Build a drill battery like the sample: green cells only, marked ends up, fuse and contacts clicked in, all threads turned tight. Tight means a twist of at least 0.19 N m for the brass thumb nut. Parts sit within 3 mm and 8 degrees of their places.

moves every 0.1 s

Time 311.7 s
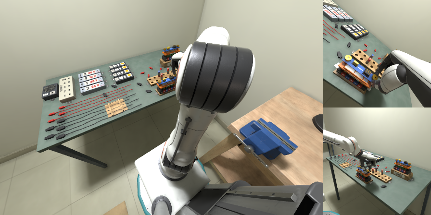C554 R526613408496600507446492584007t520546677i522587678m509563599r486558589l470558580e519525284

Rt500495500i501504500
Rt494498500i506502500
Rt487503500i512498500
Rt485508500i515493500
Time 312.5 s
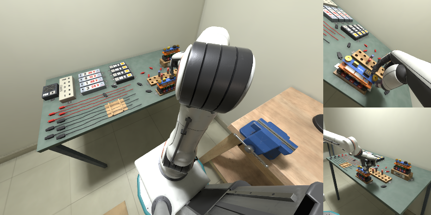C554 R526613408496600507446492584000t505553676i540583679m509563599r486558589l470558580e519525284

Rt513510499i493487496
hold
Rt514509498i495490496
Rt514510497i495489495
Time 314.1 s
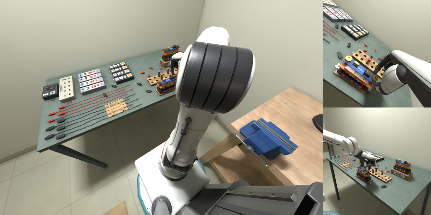C554 R525613407496600507446492584012t514543677i530590678m509563599r486558589l470558580e519525284

Rt493509499i506491499
Rt504511499i499489498
Rt511514499i493484496
Rt512514498i492483495
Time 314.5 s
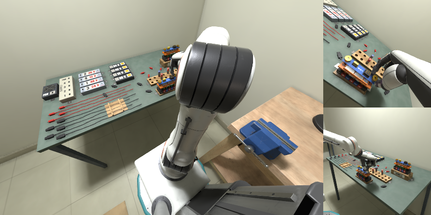C554 R526613408496600507446492584000t506554676i538580678m509563599r486558589l470558580e519525284

Rt513509499i495489496
Ri495490496
Rt514509498i494490495
Rt515510497i493489495
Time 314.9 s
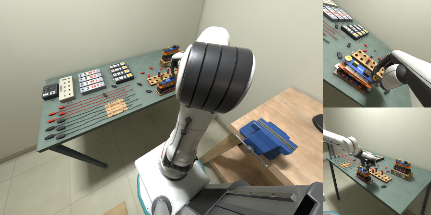C554 R526613408496600507446492584000t507553677i535581679m509563599r486558589l470558580e519525284

Rt515511496i493488495
Rt515512496i494487495
Rt515514495i496486494
Rt513516495i497485495
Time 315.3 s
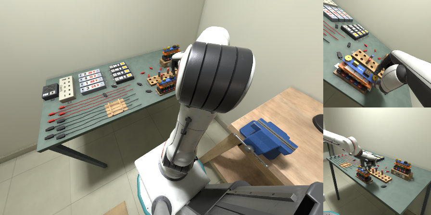C554 R526613408496600507446492584005t514548677i526586679m509563599r486558589l470558580e519525284

Rt511516495
Rt504497500i499502500
Rt502494500i500504500
Rt499495500i502504500
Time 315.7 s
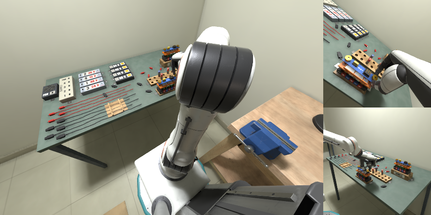C554 R526613408496600507446492584010t520544677i522589679m509563599r486558589l470558580e519525284

Rt493499500i507501500
Rt487504500i513497500
Rt485508500i515493500
Rt490509499i510492499
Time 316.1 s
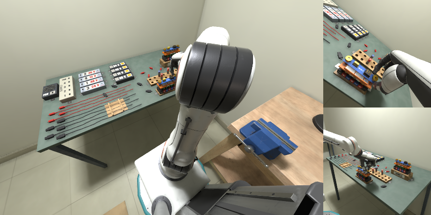C554 R525613407496600507446492584008t508546677i536587679m509563599r486558589l470558580e519525284

Rt499510499i501490498
Rt508513498i494486496
Rt512515498i492483495
Rt513509500i494489497
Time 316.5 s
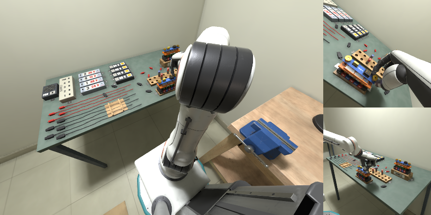C554 R526613408496600507446492584000t506554676i537580678m509563599r486558589l470558580e519525284

Rt513509499
Rt514509498i495490496
Rt514510497i494489495
Rt515511496i494488494
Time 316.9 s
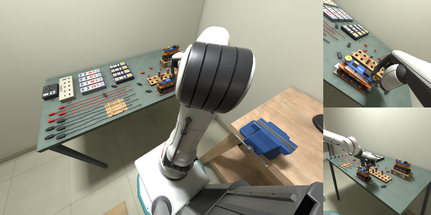C554 R526613408496600507446492584001t509551677i533583679m509563599r486558589l470558580e519525284

Rt515512496i494487495
Rt515514495i495486494
Rt514515495i496485494
Ri498485495
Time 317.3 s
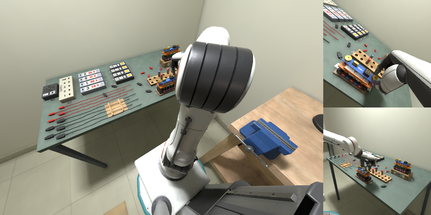C554 R526613408496600507446492584006t518547677i524586678m509563599r486558589l470558580e519525284

Rt504499500i498501500
Rt501496500i499504500
Rt500495500i500504500
Rt496497500i505502500
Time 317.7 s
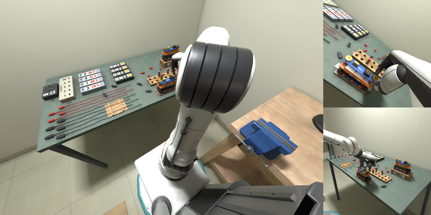C554 R525613407496600507446492584012t521543677i522590678m509563599r486558589l470558580e519525284

Rt488502500i511499500
Rt484507500i515494500
Rt486509500i512492500
Rt496509499i505491499
